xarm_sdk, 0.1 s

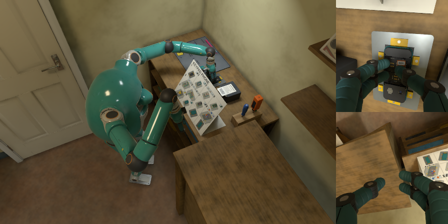R 391 -256 1236, 26 2 -97, -23 97 -4, 22, tips 0 -20 145, 12 19 146, -12 19 147. L 563 403 864, 13 -19 -97, -53 81 -23, 8, tips 0 13 145, 12 -12 146, -12 -12 146. Base. Camera 421 -908 2275, -9 57 -82, 99 11 -3
right.set_servo_cartesian([391.3, -255.8, 1236.0, -177.5, 14.9, -165.9])
right.set_gripper_position(148)
right.move_thumb(0.0, -20.0, 145.4)
right.move_index(11.5, 19.3, 146.1)
right.move_middle(-11.5, 19.0, 146.5)
left.set_servo_cartesian([562.5, 402.9, 863.6, -166.6, 0.1, -146.7])
left.set_gripper_position(53)
left.move_thumb(0.0, 13.2, 145.5)
left.move_index(11.5, -11.6, 146.1)
left.move_middle(-11.5, -11.8, 146.3)
base.move(0.0, 0.0, 0.0)

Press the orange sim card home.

right.set_servo_cartesian([391.2, -255.7, 1236.1, -177.5, 14.9, -165.9])
right.set_gripper_position(150)
right.move_thumb(0.0, -19.6, 145.5)
right.move_index(11.5, 18.7, 146.3)
right.move_middle(-11.5, 19.2, 146.6)
left.set_servo_cartesian([562.4, 403.0, 860.1, -166.7, 0.1, -146.8])
left.move_thumb(0.0, 13.0, 145.5)
left.move_index(11.5, -11.1, 146.1)
left.move_middle(-11.5, -11.9, 146.3)
